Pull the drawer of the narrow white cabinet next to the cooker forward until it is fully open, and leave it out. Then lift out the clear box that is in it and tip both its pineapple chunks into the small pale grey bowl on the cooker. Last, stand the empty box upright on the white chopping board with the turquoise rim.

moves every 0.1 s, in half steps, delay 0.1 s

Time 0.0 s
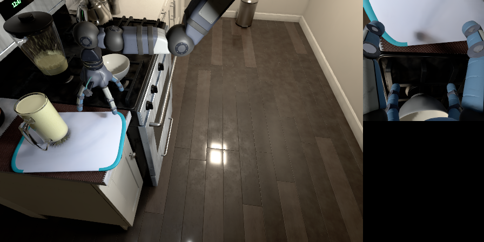C552 R427640382487599500431491572150t500414647i586500647m500586647r414500647e501585390

hold
R502498501499500502500t500504500i496500500m500496500r504500500
R504496500500500504500t500507500i493500500m500493500r507500500
R510494494499498509500t500510500i490500500m500490500r510500500
R513490489498496515500t500510500i490500500m500490500r510500500
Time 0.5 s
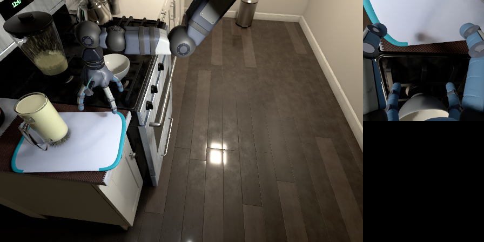C552 R428639382484599499431489571142t500421647i579500647m500579647r421500647e504587391

R521490475498494520500t500509500i489500500m500489500r511500500
R530490462497490521500t500507500i489500500m500489500r511500500
R535494444496484523500t500505500i489500500m500489500r511500500
R540498428494480522500t500505500i489500500m500489500r511500500
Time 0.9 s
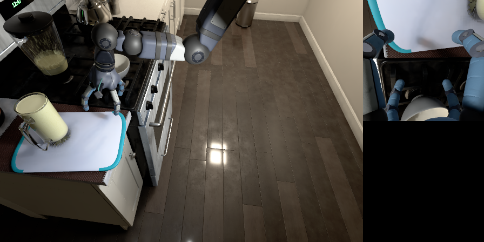C552 R432636376470595496429481567121t500430647i567500647m500567647r433500647e513592390

R545502420492478521500t500506500i489500500m500489500r511500500
R549506413492474521500t500507500i489500500m500489500r511500500
R553508413492474521500t500508500i489500500m500489500r511500500
R558506413491474520500t500509500i489500500m500489500r511500500
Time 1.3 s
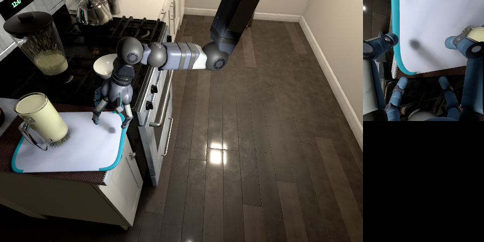C552 R442637358457589485422471555101t500438647i555500647m500555647r445500647e528597389

R566504416489472519500t500509500i488500500m500488500r512500500
R569502418489472519500t500509500i488500500m500488500r512500500
R573502423489472519500t500509500i488500500m500488500r512500500
R577500429487470518500t500509500i488500500m500488500r512500500
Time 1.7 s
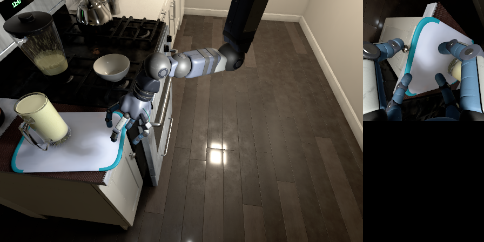C552 R458637337449579467416462539074t500450647i540500647m500540647r460500647e546600393

R579500437485470517500t500510500i494500500m500494500r506500500
R581504441485472517500t500511499i495500499m500495499r505500499
R584508447485472517500t500512499
R586514453485472517500t500503499i493500498m500493498r507500498
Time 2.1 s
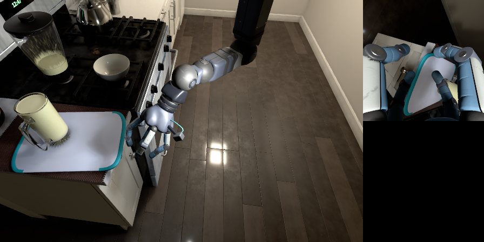C552 R473637325448569450415455527057t500461647i533500647m500533647r467500647e554600400

R586526460485472514500t500510496i481500493m500481493r519500493
R583536470485472514500t500501500i500500501m500500501r500500501
R577548480487474513500i501500500m500501500r499500500
R572562489491478511500t500508499i494500498m500494498r506500498
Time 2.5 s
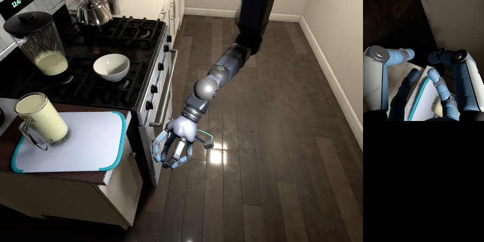C552 R492643317453557433416447514040t500468645i524500644m500524644r476500644e561598410

R562574502492482509500t500501501i506500501m500506501r494500501
R553582513495484509500i506500502m500506502r494500502
R543584521497488505500
R532584524500492504500
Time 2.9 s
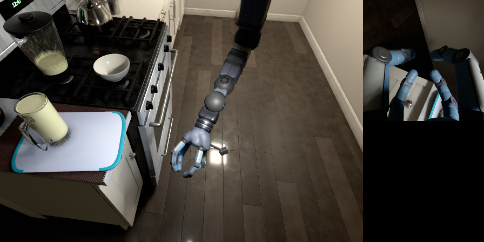C552 R506662318458551425419442505046t500469646i530500646m500530646r470500646e561597416

R524576526502494504500
R518560525
R513544521502498501500
R508528514
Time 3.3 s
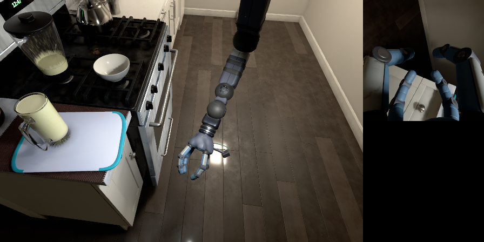C552 R510675323460551424420440502047t500468646i532500647m500532647r468500647e559597414

R505514508502500501500
hold
hold
hold
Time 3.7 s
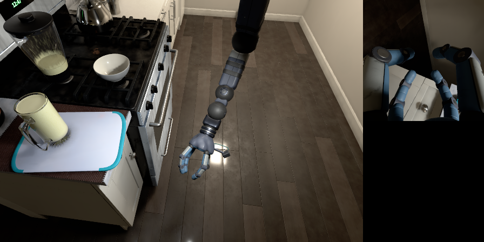C552 R511678325459551424421439502048t500468646i532500647m500532647r468500647e558598413

B500501498
B498503492
B497505483
B495508475
B494511467
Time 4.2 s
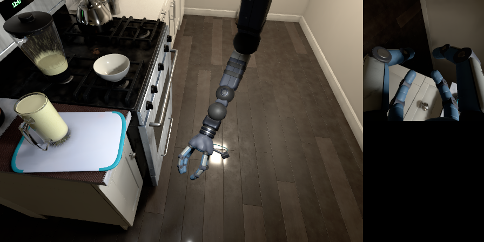C552 R509678324457551426421439504048t500468646i532500647m500532647r468500647e559598412

B493514460
B491516453
B490519446
B489521440
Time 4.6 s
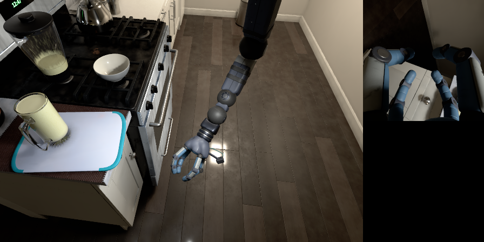C552 R502678323446551433422439516048t500468646i532500647m500532647r468500647e565598401

B489522434
B488524430
B487526426
B487527423
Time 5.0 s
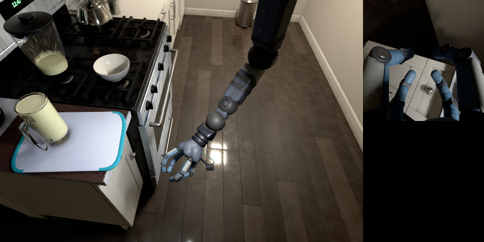C552 R492678323435551444426439530048t500468646i532500647m500532647r468500647e568598390

B487527421
B487527419
B486528418
B486528419
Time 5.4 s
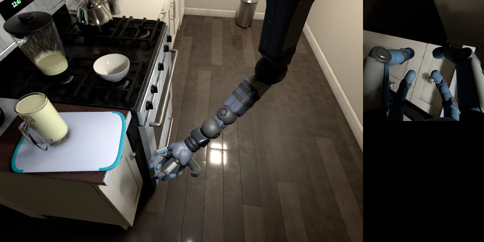C552 R478678327422551464438439549048t500468646i532500647m500532647r468500647e570598368

B486528420
B487527422
B487526425
B488524428
